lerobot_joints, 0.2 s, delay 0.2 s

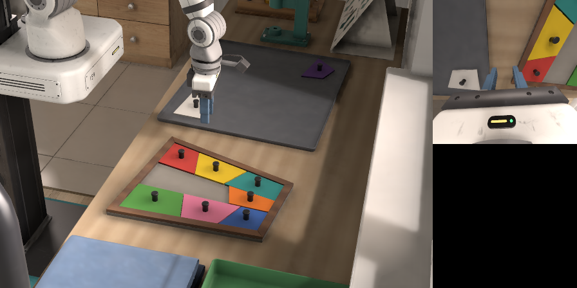R joints 12 33 122 0 24 -16, 492 -96 85, 1 0 -100, 8 -100 1, 34. Torso joints 542. Base. Camera 894 -1499 984, -21 80 -56, 96 27 1
{"j1.pos": 12.4, "j2.pos": 32.9, "j3.pos": 122.0, "j4.pos": -0.4, "j5.pos": 24.4, "j6.pos": -16.5, "grip.pos": 31, "t1.pos": 542.1, "forward.pos": 0.0, "left.pos": 0.0, "turn_left.pos": 0.0}

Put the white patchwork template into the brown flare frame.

{"j1.pos": -1.2, "j2.pos": 28.8, "j3.pos": 132.7, "j4.pos": 1.0, "j5.pos": 18.3, "j6.pos": -14.9, "grip.pos": 31, "t1.pos": 542.0, "forward.pos": 0.0, "left.pos": 0.0, "turn_left.pos": 0.0}
